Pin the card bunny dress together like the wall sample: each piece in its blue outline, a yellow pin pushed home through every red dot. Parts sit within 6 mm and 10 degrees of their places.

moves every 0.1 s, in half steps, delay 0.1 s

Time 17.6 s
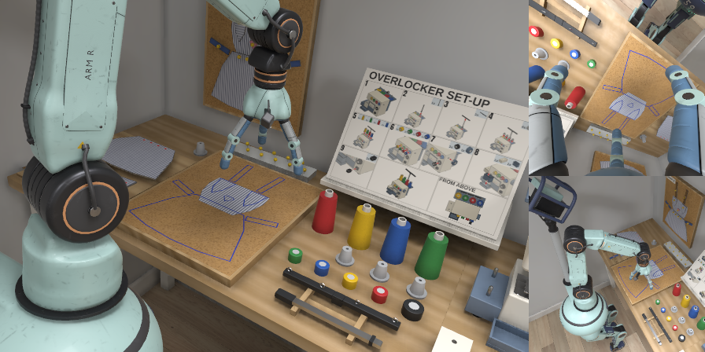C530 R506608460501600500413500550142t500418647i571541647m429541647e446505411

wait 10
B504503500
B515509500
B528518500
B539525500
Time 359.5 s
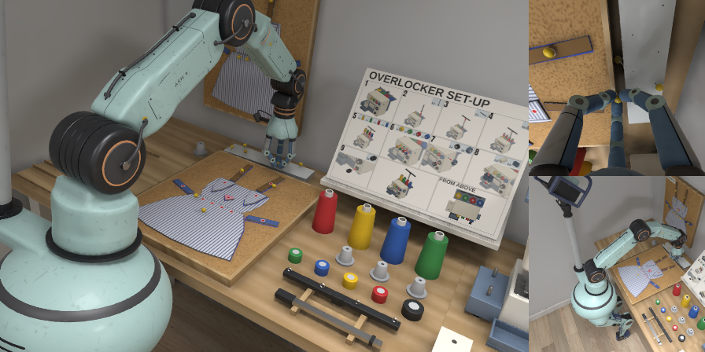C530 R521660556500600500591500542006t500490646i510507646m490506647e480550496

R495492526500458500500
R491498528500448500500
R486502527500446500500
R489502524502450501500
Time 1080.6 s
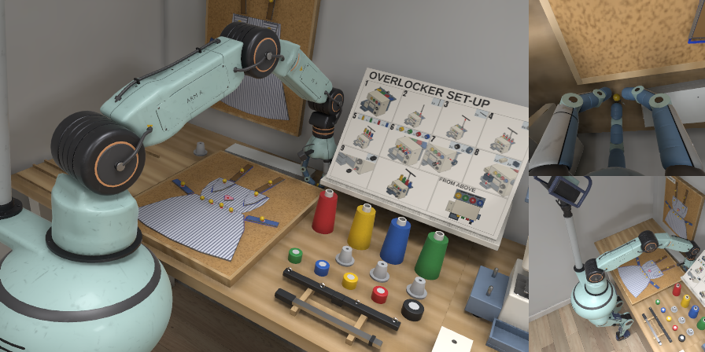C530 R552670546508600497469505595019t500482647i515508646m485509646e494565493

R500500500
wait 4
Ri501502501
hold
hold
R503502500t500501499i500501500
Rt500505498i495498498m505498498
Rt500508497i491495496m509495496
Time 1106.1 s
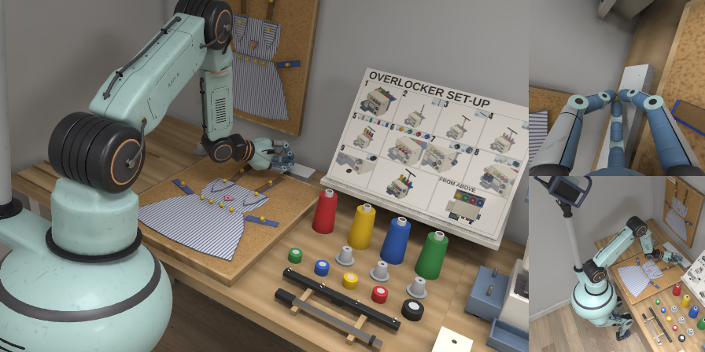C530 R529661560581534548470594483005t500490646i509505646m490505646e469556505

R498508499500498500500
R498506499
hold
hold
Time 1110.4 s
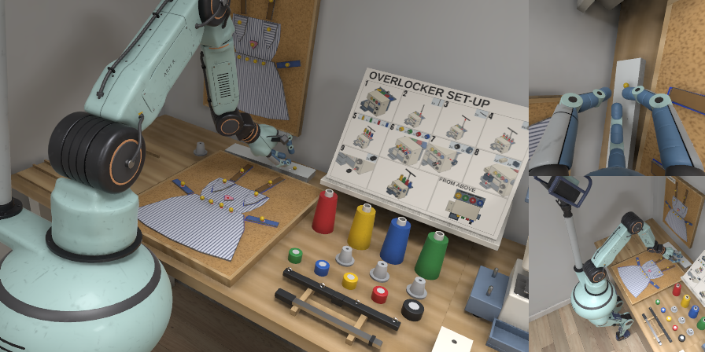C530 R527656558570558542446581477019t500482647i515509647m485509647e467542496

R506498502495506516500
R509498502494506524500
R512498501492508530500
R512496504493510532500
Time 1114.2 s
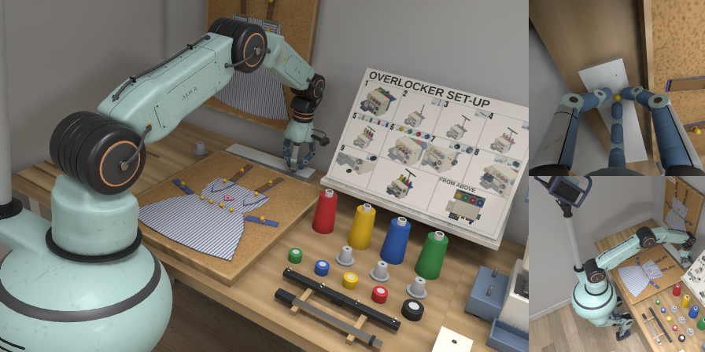C530 R535665561500600500404500474017t500483647i514508647m486509647e487564499

R500502500
R500504500
hold
R500500500m500499500
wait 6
R500502500t500505500i495497500m505497500
hold
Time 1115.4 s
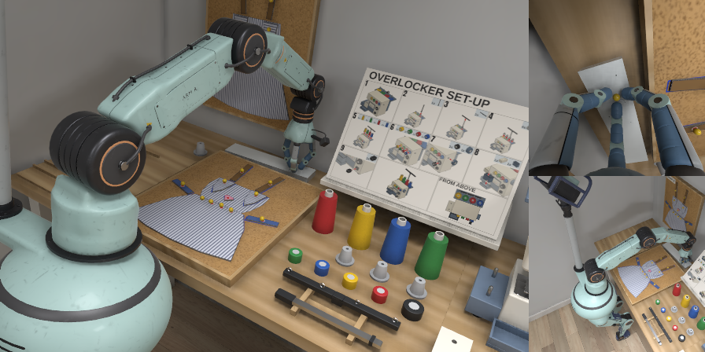C530 R535665561500600500404500474015t500484647i514508647m486508647e487565499

Rt500505500
Rt500505500i495497500m505497500
Rt500502499i497499499m503499499
Rt500505497i493496496m507496496
Rt500507495i490495493m510495493
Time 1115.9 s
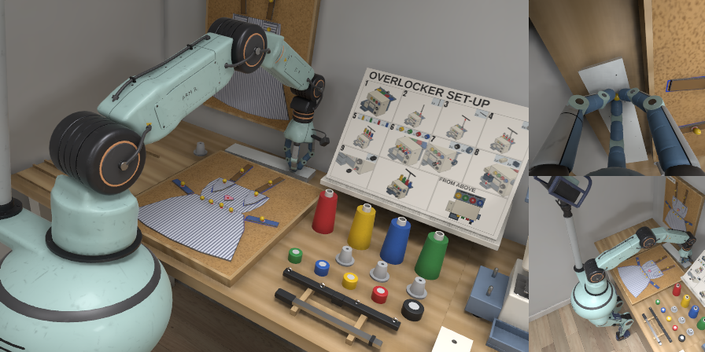C530 R535665561500600500404500474007t500488647i510505647m490505647e487565499

Rt500507496
Ri491495495m509495495
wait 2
R500498500
R500494500
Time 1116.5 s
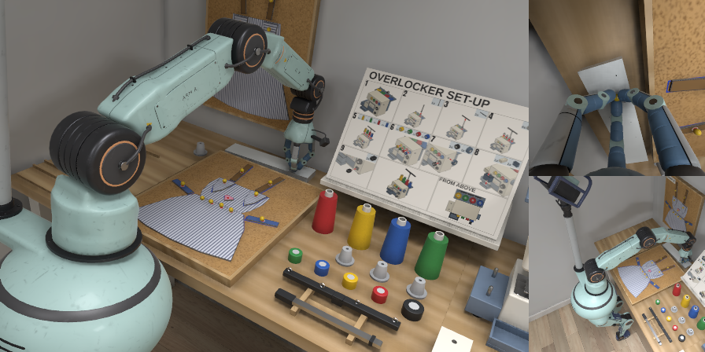C530 R535665561500600500404500474006t500489646i509505646m491505646e487565499

R500490500
R500486500
R500490500
hold
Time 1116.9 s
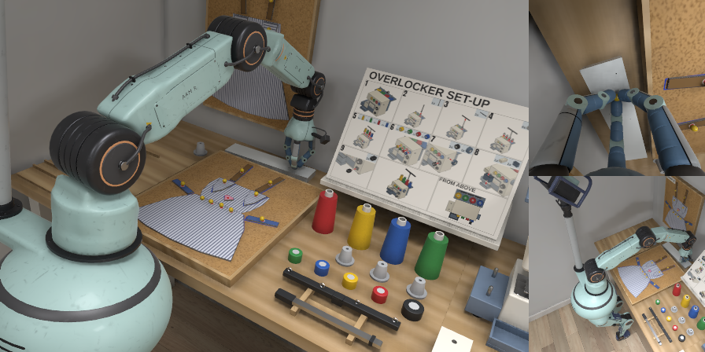C530 R535663561500600500404500474006t500489646i509505646m491505646e487563498

hold
R497492500504498495500
R496484499506498489500
R494486498510496480500
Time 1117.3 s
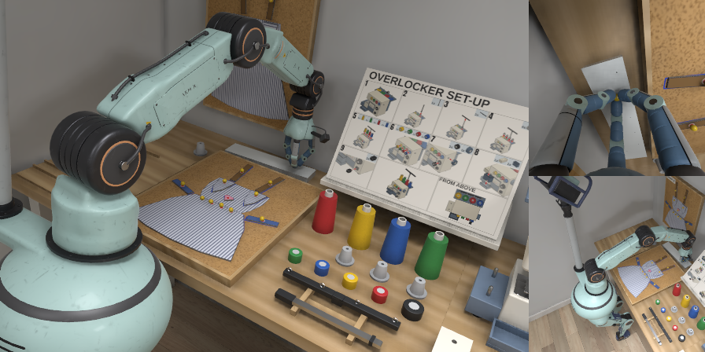C530 R535661561504600503404504473006t500489646i509505646m491505646e486559497

R492494497514494473500
R491498495516492469500
R492498497516492469500
R492498497514494468500
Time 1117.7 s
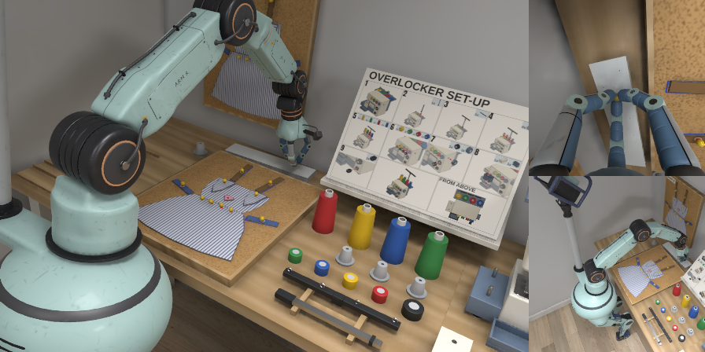C530 R534660561524596515409528470006t500489646i509505646m491505646e479548494

R492498497513494470500
R491498498512494471500
R494498498511494473500
R494500498510494477500
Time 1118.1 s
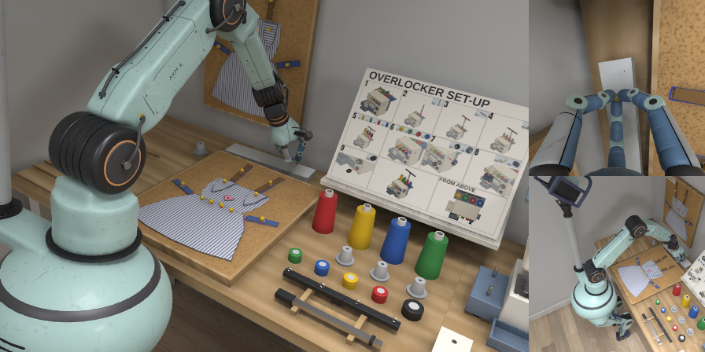C530 R532660560543587525419549469005t500489646i509505646m491505646e474542493

R496502499510496477500
R496502499510496477500
R494502501510496475500
R494502501513496470500
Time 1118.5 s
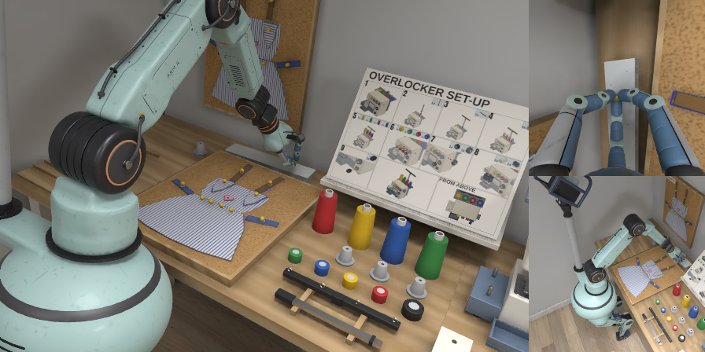C530 R531660560556576532429564471005t500489646i509505646m491505646e472542494

R493504502514494468500
R490504503513494467500
R492504501513496467500
R492504501513496467500
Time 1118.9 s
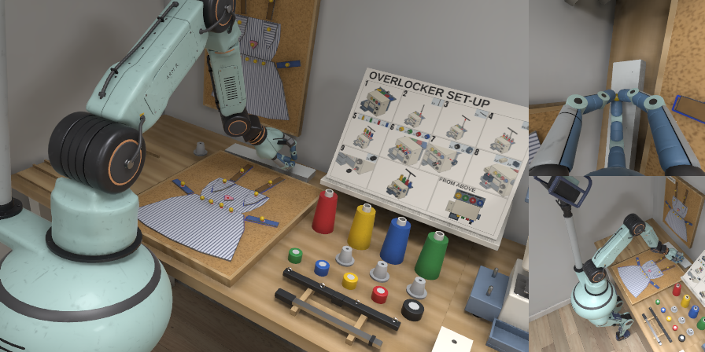C530 R530660561571557541448582476005t500489646i509505646m491505646e470546499

R493504500513496467500
R494504498512496469500
R494506498508498476500
R497508500504498485500
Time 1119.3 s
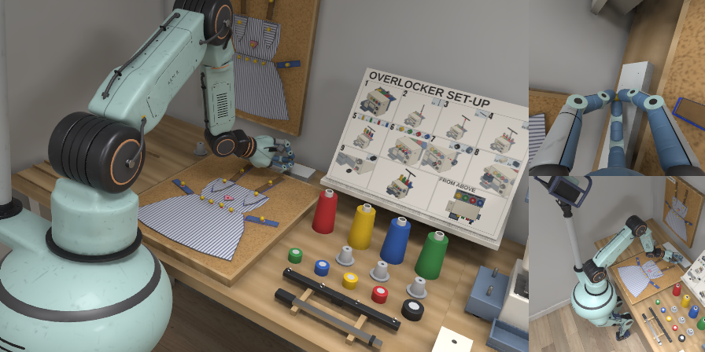C530 R529661560580537547467593482005t500489646i509505646m491505646e469555505

R500508500502500491500
hold
hold
hold
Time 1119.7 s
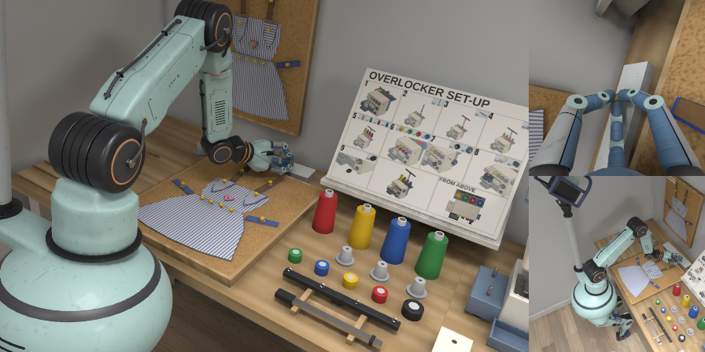C530 R529662560581534548471594482005t500489646i509505646m491505646e469557506

hold
hold
R500502500
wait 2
R500502500
hold
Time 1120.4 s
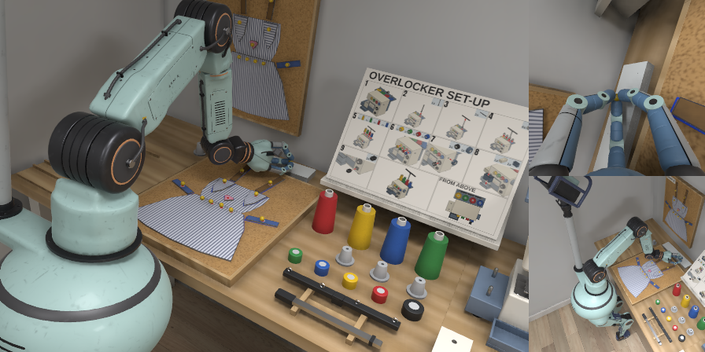C530 R529662560581534548471594482005t500489646i509505646m491505646e469558506

hold
hold
R500502500
hold
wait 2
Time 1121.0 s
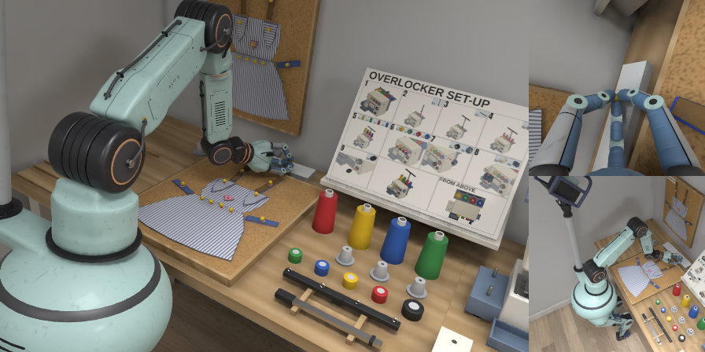C530 R529662560581534548471594482005t500489646i509505646m491505646e469558506

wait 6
R502500501
hold
hold
hold
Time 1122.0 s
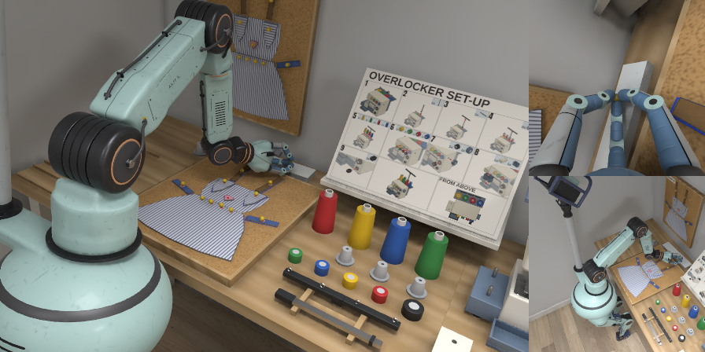C530 R529662561581534548471594482005t500489646i509505646m491505646e469558506

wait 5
R500502500
hold
R500500500
hold
hold
Rt500506498m510496495
hold
hold
hold
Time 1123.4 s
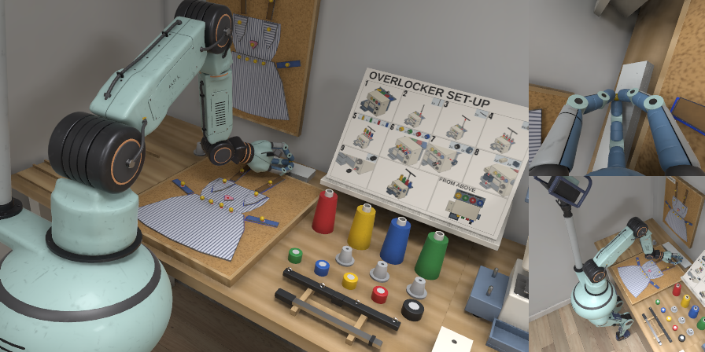C530 R529662561581534548471594482006t500489647i509505646m491505646e469558506

R498500499
hold
hold
hold
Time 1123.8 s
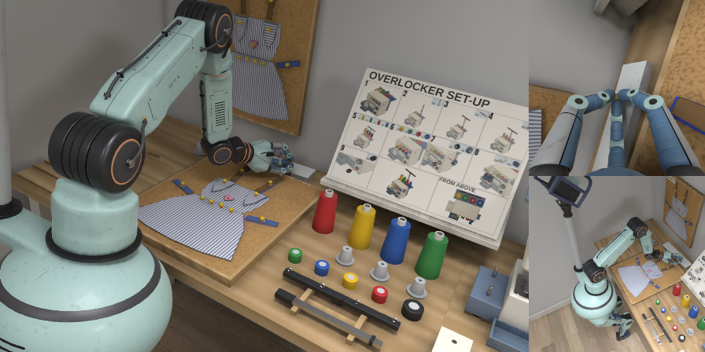C530 R529662560581534548471594482006t500489647i509505646m491505646e469558506

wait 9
R498500499
hold
hold
hold
hold
hold
